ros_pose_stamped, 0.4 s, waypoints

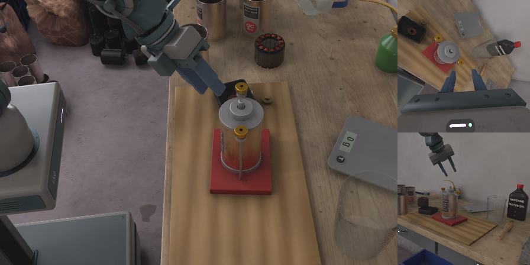R 541 -153 297, 54 -17 -83, 56 -67 50, 38. Camera 502 -737 868, 2 65 -76, 99 -10 -6
pose: {position: {x: 0.5414, y: -0.1532, z: 0.2973}, orientation: {x: 0.884, y: 0.363, z: 0.227, w: 0.187}}
gripper: {position: 0.0381}

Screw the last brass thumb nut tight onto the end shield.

pose: {position: {x: 0.5383, y: -0.1529, z: 0.3011}, orientation: {x: 0.883, y: 0.362, z: 0.230, w: 0.190}}
